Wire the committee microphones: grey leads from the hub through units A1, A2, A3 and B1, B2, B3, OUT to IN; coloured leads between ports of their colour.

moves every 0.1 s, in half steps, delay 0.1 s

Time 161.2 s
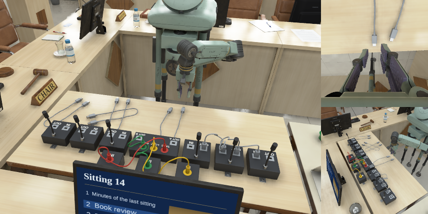C538 R533682518503599510403500524030e598646567

R500504500502500500500
R497516494506500499500
R497532488512502497500
R497550484518502494500
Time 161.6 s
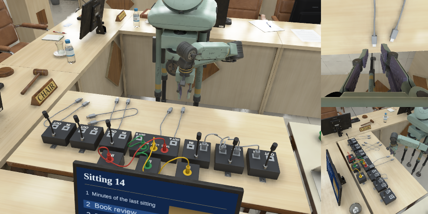C538 R533685517504599515403500525030e597647564

R496564482522500494500
R497566486516500497500
R499564492510500497500
R500550498506500497500
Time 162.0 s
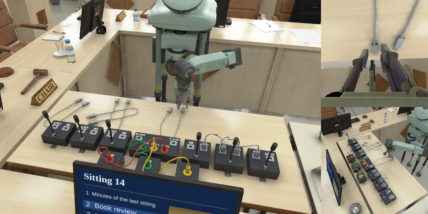C538 R532699514507596527403500525030e595652556

R500534500504500500471
R500518502
R500510502
hold
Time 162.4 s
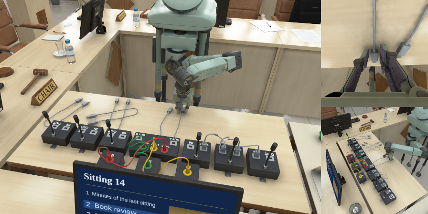C538 R532704514507596529403499525018e595655555

hold
hold
R502504500500500498500
hold
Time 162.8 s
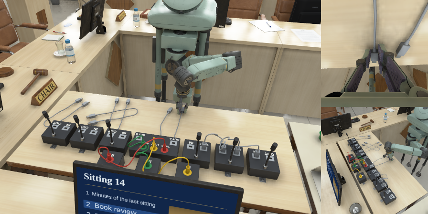C538 R532704514507596529403499525017e595655555

hold
R502488500492500501500
R502468498486500503500
R502444496478498506500
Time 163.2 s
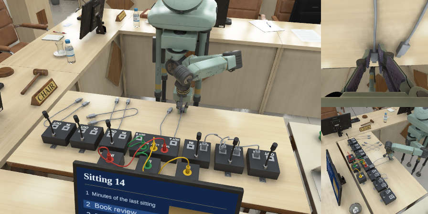C538 R532701514506597524403500525017e596653558

R501434492472498506500
R502438480466500507500
R501452466465500509500
R504464453465498509500
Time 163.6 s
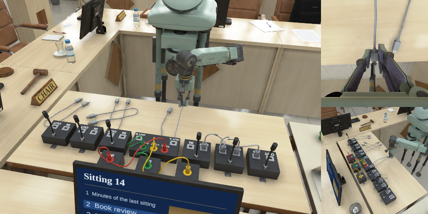C538 R532688510500600500403500524017e599649565

R505476445465498509500
R505480441465498509500
R505482439463498509500
R505484439463498509500
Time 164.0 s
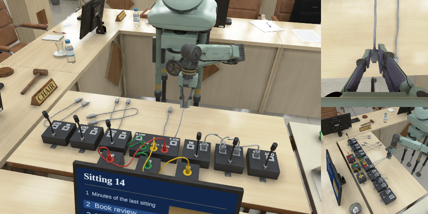C538 R533683496493595471403500523017e602652569

R507486439463498509500
R507488439462498507500
R507488439462498507500
R505490441462500507500
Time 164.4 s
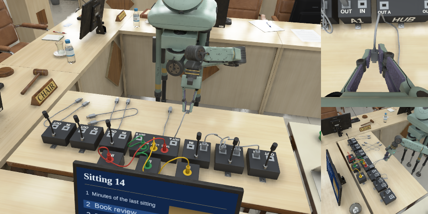C538 R535680483489584447402500521017e606657571

R505492439463500509500
R507494437463498509500
R507496439462498507500
R505496439462498507500
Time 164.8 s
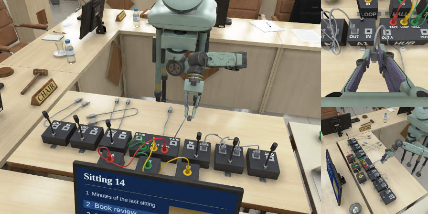C538 R536678471485568428402500520017e609665572

R505498439464498507500
R505502439464498507500
R503508442466498507500
R499518442468500507500
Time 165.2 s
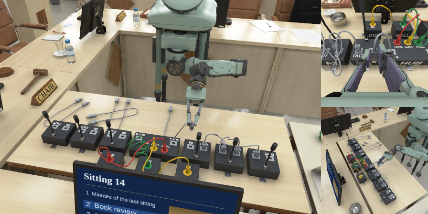C538 R537679458483546413402500519017e610676570

R497528442470500507500
R494534452478500504500
R493532466486500503500
R496520482492500503500
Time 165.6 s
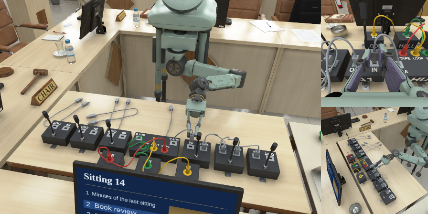C538 R536685448482531407402500519017e609690566

hold
hold
hold
hold
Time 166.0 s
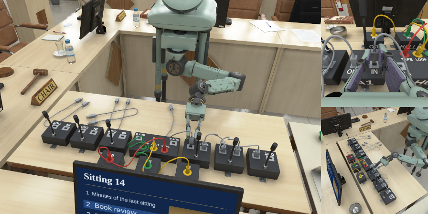C538 R536685447482530406402500519017e609692566

hold
hold
hold
hold
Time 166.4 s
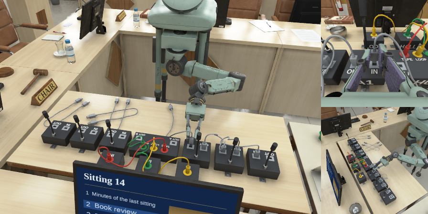C538 R536686447482530406402500519017e609692566

hold
hold
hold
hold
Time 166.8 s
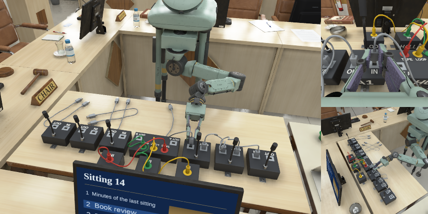C538 R536686447482530406402500519017e609692566

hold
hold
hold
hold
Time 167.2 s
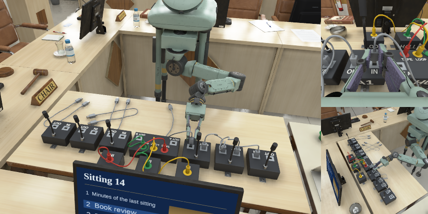C538 R536686447482530406402500519017e609692566

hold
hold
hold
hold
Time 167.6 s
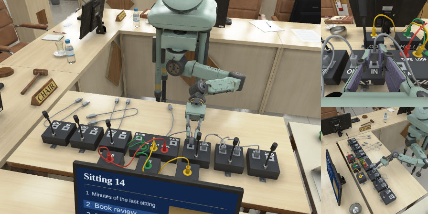C538 R536686447482530406402500519017e609692566

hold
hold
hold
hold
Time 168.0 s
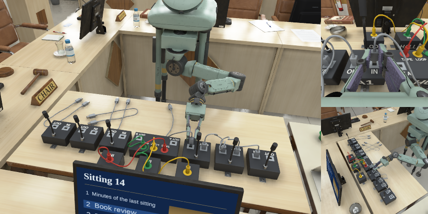C538 R536686447482530406402500519017e609692566

R500504498502498500500
R500508498504498500500
R498510498
R500510498
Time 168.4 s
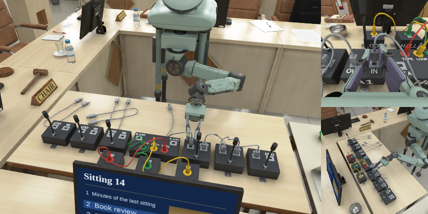C538 R536687446482531407402500518017e609691565

R500512500
R500512500
R500514500
R500514500
